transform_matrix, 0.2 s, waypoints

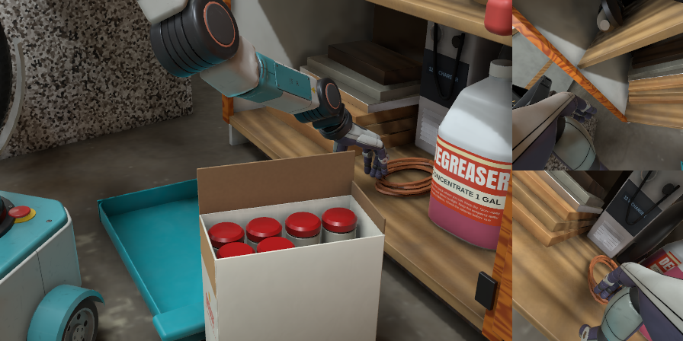R 513 -536 148, 5 -5 -100, 76 -64 7, 53, tips 15 14 122, 21 81 123, 4 82 123, -12 82 119, -28 84 106. L 638 -120 484, 0 0 -100, -100 0 0, 93, tips 15 10 122, 21 -103 119, 4 -105 123, -13 -106 119, -28 -102 98. Camera -668 -735 737, 85 30 -44, 33 -95 -1
right matrix: 0.643 0.764 0.054 0.513 0.766 -0.642 -0.047 -0.536 -0.001 0.072 -0.997 0.148; gripper: 0.053; thumb: 0.015 0.014 0.122; index: 0.021 0.081 0.123; middle: 0.004 0.082 0.123; ring: -0.012 0.082 0.119; little: -0.028 0.084 0.106
left matrix: 0.001 -1.000 -0.001 0.638 -1.000 -0.001 0.001 -0.120 -0.001 0.001 -1.000 0.484; gripper: 0.093; thumb: 0.015 0.010 0.122; index: 0.021 -0.103 0.119; middle: 0.004 -0.105 0.123; ring: -0.013 -0.106 0.119; little: -0.028 -0.102 0.098

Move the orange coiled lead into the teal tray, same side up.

right matrix: 0.637 0.769 0.059 0.525 0.771 -0.636 -0.042 -0.547 0.005 0.072 -0.997 0.169; gripper: 0.067; thumb: 0.015 0.007 0.122; index: 0.021 0.088 0.123; middle: 0.004 0.089 0.123; ring: -0.012 0.089 0.119; little: -0.028 0.089 0.104
